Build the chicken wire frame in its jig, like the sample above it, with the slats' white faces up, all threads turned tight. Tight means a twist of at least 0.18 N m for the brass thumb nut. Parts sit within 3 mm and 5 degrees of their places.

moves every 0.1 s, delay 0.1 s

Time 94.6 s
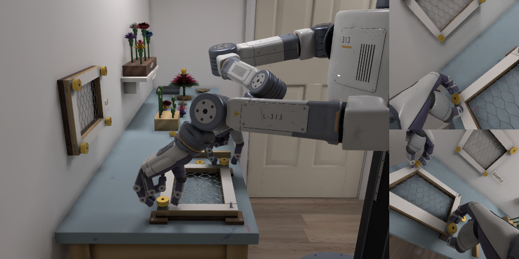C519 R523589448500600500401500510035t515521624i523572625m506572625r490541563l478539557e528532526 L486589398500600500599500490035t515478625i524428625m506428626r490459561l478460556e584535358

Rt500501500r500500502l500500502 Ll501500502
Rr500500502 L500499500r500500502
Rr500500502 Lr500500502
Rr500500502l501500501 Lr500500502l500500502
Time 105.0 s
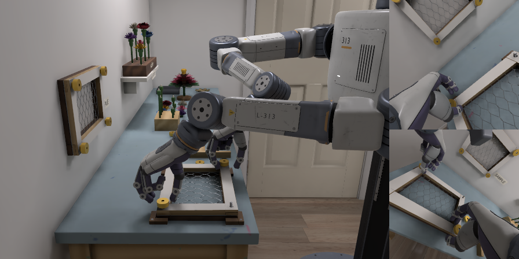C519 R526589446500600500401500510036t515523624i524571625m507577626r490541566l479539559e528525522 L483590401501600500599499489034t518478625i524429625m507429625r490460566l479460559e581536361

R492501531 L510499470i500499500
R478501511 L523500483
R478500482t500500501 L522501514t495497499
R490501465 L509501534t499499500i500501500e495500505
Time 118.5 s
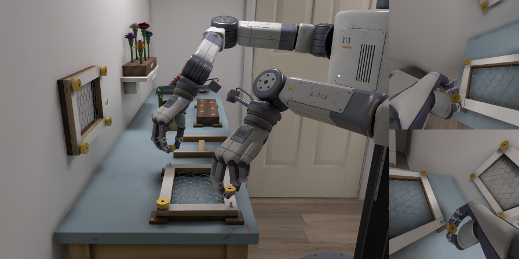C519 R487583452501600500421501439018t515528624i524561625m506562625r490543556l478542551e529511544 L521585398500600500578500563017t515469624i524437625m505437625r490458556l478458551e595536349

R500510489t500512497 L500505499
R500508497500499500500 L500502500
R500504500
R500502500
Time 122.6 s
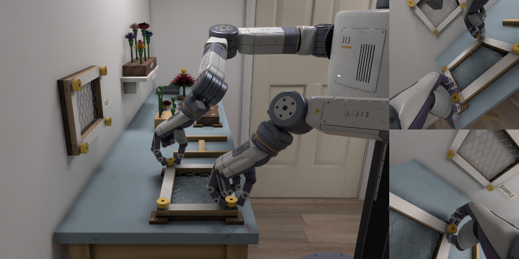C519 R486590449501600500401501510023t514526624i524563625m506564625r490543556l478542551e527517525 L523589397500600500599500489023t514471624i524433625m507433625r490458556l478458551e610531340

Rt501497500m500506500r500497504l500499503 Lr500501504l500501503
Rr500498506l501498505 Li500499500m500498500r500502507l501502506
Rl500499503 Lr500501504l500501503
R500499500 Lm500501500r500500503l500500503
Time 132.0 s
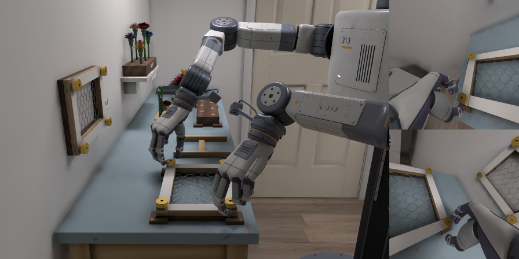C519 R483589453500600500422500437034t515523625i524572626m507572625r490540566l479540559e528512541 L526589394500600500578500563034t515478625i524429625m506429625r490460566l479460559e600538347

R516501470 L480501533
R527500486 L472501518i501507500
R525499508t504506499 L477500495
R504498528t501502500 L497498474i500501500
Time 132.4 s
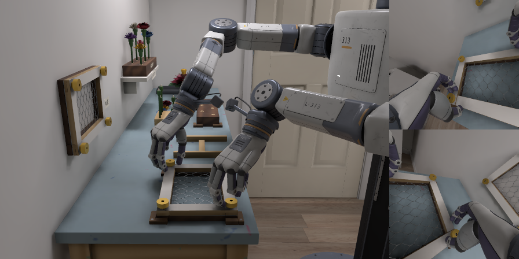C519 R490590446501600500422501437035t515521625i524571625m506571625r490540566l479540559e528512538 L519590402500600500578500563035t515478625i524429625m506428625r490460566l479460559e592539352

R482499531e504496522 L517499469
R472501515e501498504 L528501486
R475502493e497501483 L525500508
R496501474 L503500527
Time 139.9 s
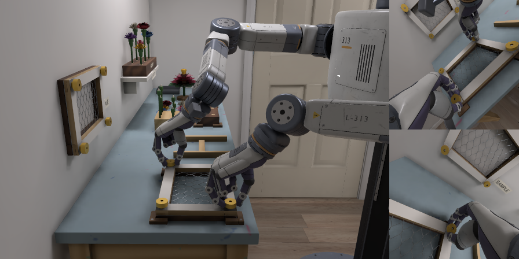C519 R486590449500600501402500520016t514529624i526559625m506561625r490543556l478542551e527512520 L521590398500600500598500480016t517470624i524440625m505438624r489458556l478458551e609532341

R500500500500510500500 L500500500500510500500
R500500500500511500500 L500500500500511500500t494477491i497511496r500499500
R500500500500511500500 L500500500500511500500
R500500500500511500500t510528490i495485494 L500500500500511500500
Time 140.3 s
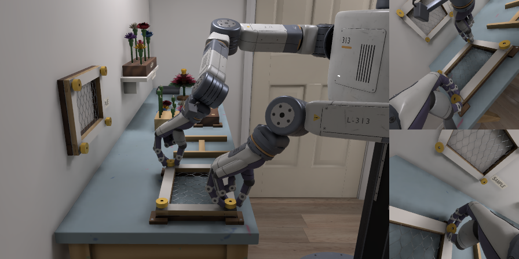C519 R486590449500600500405500532016t514529624i526559625m506561625r490543556l478542551e528513517 L521590398500600500595500468016t517470624i524440625m505438624r490457556l478458551e610531340

R499500500500511500500 L500500500500511500500
R500500500500511500500 L500500500500511500500
R500500501500511500500 L499500500500510500500t493477491
R500500501500507500500 L499500500500507500500
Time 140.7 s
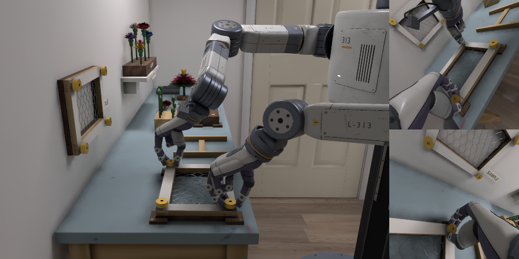C519 R486590449500600500412500547016t515529624i523560626m506561625r490543556l478542551e528515513 L522590398500600500589500454016t517471624i523440625m505438624r490457556l478458551e610531340

hold
hold
hold
R500500500500504500500 L500500501500505500500
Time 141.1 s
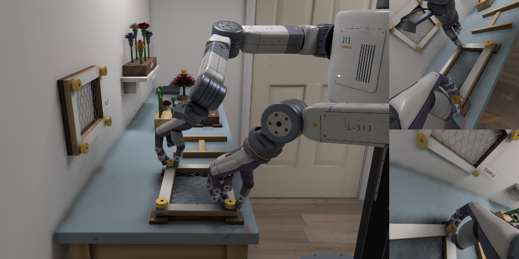C519 R486590449500600500413500550016t515529624i523560626m506561625r490543556l478542551e528515513 L521590398500600500587500450017t513471624i523440625m505439624r490457556l478458551e610531340

R500500501500507500500 L500500501500509500500
R500500501500508500500 L500500501500511500500m501510496
R500500501500508500500 L500499501500512500500
R500500501500508500500 L500500501500512500500
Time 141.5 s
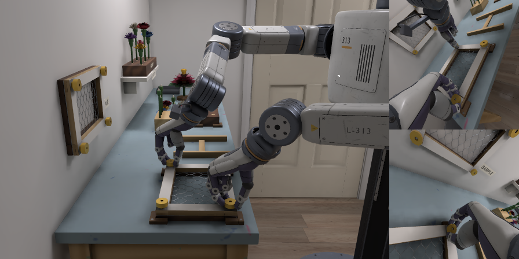C519 R486590449500600500418500558016t515529625i523560626m506561625r490543556l478542551e529516510 L521590398500600500580500440017t513471624i523440625m506439624r490457556l478458551e609531340

R500500500500508500500 L500500501500512500500
R500500501500508500500 L500500501500512500500
R500500501500507500500t508528489 L500500501500511500500
L500500501500507500500
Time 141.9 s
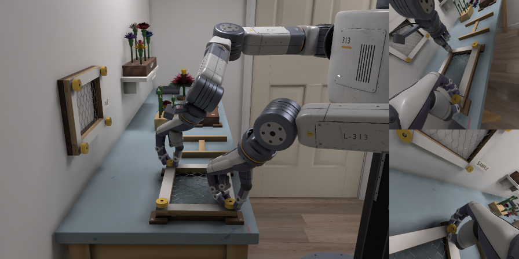C519 R486590449500600500425500566016t515529625i523559626m506561625r490543556l478542551e529517508 L521590398500600500569500428017t513471624i523440625m506439624r490457556l478458551e608532341

R501500500501502500500
hold
hold
R500500501t506521493i498489496m500490496 Lt498481494i499509497m500506497
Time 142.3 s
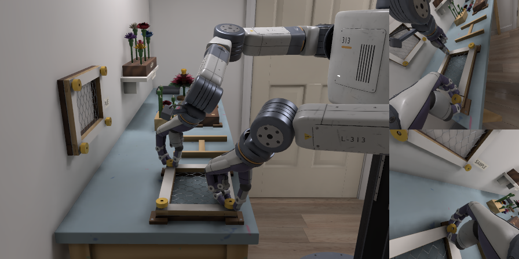C519 R486590449500600501426499568017t514529624i524560626m506562625r490543556l478542551e529517507 L521590398500600500566500425018t514472624i524439625m506439624r490457556l478458551e608532341

Rt502507499i499496499m500496499 L500499501t499493498i500503499m500502499
R500499500t500499500i500501500m500501500 Lt500501500i500499500m500499500
Rt501497500i500503500m500503500 L500499501t499503500i499497500m500497500
R500499500t501496500i500505500m500505500 L500498500t499504500i499495500m500495500
R500498500t501491499i500514499m500512499r500498504l500498504 Lt500508500i500489500m500489500r500502503l500501501e498495500
R500496500t501494500m500508500r500499504l500499503 L500496499r500503504l501502505
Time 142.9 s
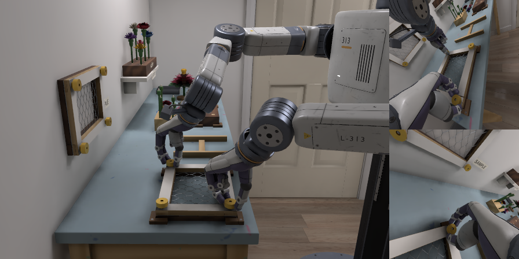C519 R486590449500600501427499568026t514524625i524564626m506566625r490543556l478542551e529516507 L521589398500600500566500425027t514476624i523435625m506434625r490457556l478458551e607531341

R500494500t501497500i500507500r500498507l501498505 L500494500t501503500m500495500r500502507l500501504
R500490500i500501500l500500503 L500490500t501499500l500501502
R501488500500499499500t500501500i500499500m501500500r500499505l500500503 L500488500r500500504l500500502
R506492500500494499500i500499500r500500502l500500502 L501492500
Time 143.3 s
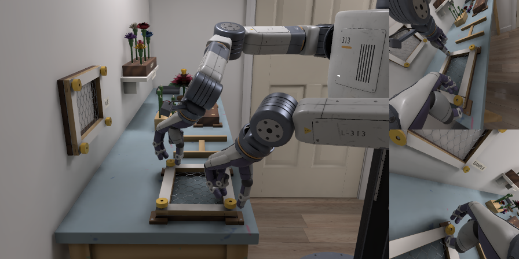C519 R486586449500600501427499568039t515519624i524574625m506573625r490540563l478540556e529514508 L521586398500600500566500425038t515480624i523427625m506427625r490460563l478460556e608529341

R512497500500487500500r500500502 Lr500500502
R517499500499480500500l500500501 Ll501500502
R521499499499475500500l500500501 L499500500
R525498499500471500500 L495497500500495500500
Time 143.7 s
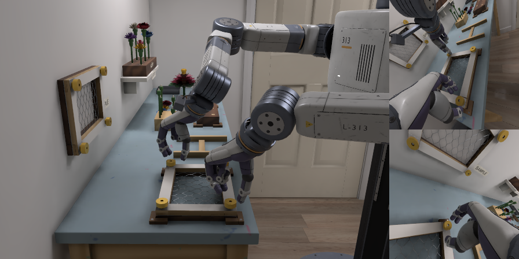C519 R492585449500600500413500550038t515520624i524573625m507573625r490540566l478540558e528511516 L522585398500600500566500425038t515480624i523427625m506427625r490460566l478460558e608529341

R528498499500468500500 L491493500500489500500l500501501
R530498499500466500500 L486494501500482500500
R530499499500467500500l501499501 L482497501500478500500
R529499499500467499500 L478499501500474500500
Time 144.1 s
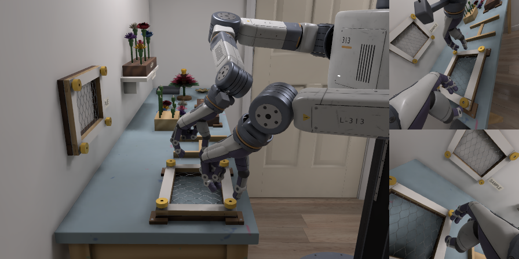C519 R504584448499600501400499505038t515520624i524573625m507573625r490540566l478540559e528506527 L517583398500600500579500439038t515480624i523427625m506427625r490460566l478461559e605528342

R528498499500467499500 L475500500500470500500
R527499500499468499500 L475500500500469500500
R526500500499470500500 L475500501500469500500
R522504499500475500500 L474500501500469500500e476500515
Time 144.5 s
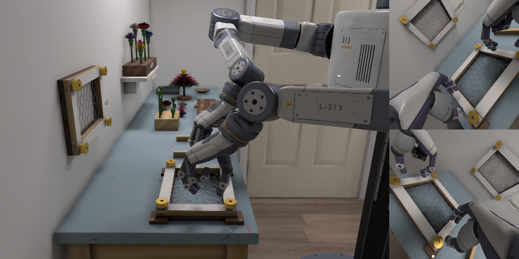C519 R516583448500600500410500457038t515520624i524573625m507573625r490540566l479539560e529505537 L507583398500600500598500478038t515480624i523427625m506427625r490460566l478461559e597528346

R516509499500481499500 L474500500500468500500e472499519
R509514500500490499500 L475500500499468500500
R503515500 L475501501499469500500
R500510500 L476500501500470500500
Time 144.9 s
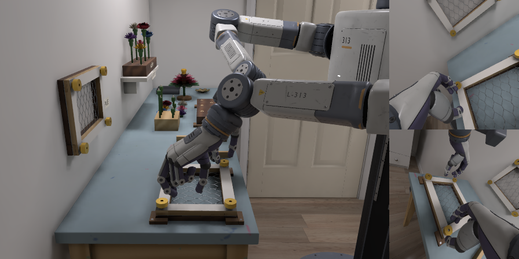C519 R522588448500600500422500438038t515520624i524573625m507573625r490540566l479539560e528507539 L496583398500600500597500524038t515480624i523427625m506427625r490460566l478461559e585529355

R499506500499500500500 L478501500500472500500
L482506501500477500500
R500501500500500500500 L487512501500483500500
L493515500499491500500
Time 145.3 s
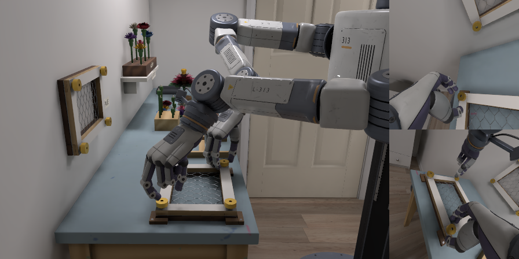C519 R522590448500600499422500438038t515520624i524573625m507573625r490540566l479539560e528508539 L487584398500600501581499558038t515480624i523427625m506427625r490460566l478461559e575531366

L498514500e497503505
L500510500
L500505500
hold
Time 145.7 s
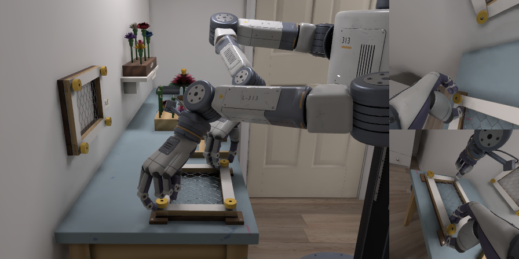C519 R522590448500600500422500438038t515520624i524573625m507573625r490540566l479539560e528508539 L486590398500600500578500562038t515480624i523427625m506427625r490460566l478461559e575533367

hold
hold
R502499501t500503500i500499500m500499500 L499500501t500498500i500501500
R505499501t501510499i500496500m499496499r500500498l500501498 L497500502t501490498i500505499m500504499r500500498l501499499
R515499498t500504500i500498500m500498500r500500499l500500499 L488499505t500496500i500502500m500501500r501500500l501500500
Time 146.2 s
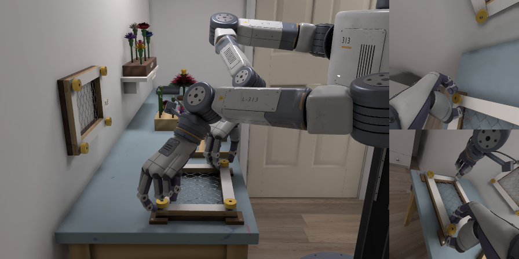C519 R523590448500600500422500438036t515522624i524573625m507573625r490540566l479539560e528508540 L485590398500600500578500562036t515478624i523428625m506427625r490460566l478461559e574533368

R521500497t500499500r500500501l500500501 L483499504t501490498i500505499m500505499r500500498l500500499
R504500512r500500501l500500501 L497500490t500504501i500499500m500499501r500500501l500500501
R483501526m500495499 L517500476m500499501
R474501515m499492498e504494515 L528499485t496506501i500497501
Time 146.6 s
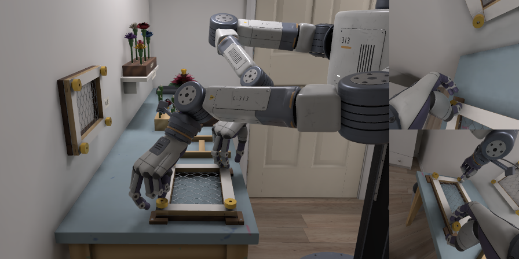C519 R525589450500600499422499437037t515523624i525574626m507577627r490540566l479539560e529508544 L482590398500600500579500562031t522476624i523431625m506430625r490460565l479461559e575533367

R477501493t500499500 L527501503500499500500e513499484
R496500473m500499500 L505501525t496499500e492497509
R516501470m500501500 L481501531t499498500
R527500487 L472501519t500498500i501506499
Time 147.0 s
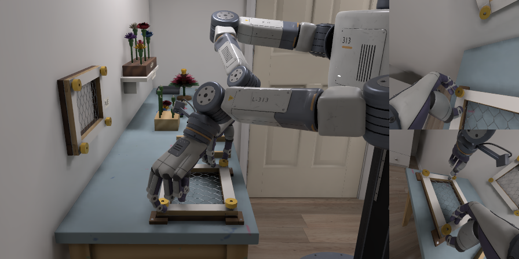C519 R521590446500600500422500438038t510518624i524571625m506570625r490540566l479539559e528507536 L488590400500600500578500563039t514480625i523423626m506427625r490460566l479461560e574533369

R525499509t504506500m500501500 L476499497i500504499
R504499527t501502500 L497499473t501499500i500501500
R482500531 L518499469
R473501516m499493499 L528500485
